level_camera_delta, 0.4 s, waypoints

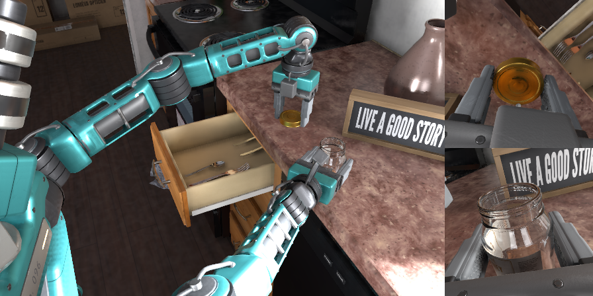R 224 581 657, 58 12 81, 81 0 -58, 69. L 150 546 781, 0 100 0, -84 0 54, 58. Camera 1551, -2 63 77, 100 3 0

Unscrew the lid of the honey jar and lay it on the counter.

R505508499500502500487 L503567526500588499486
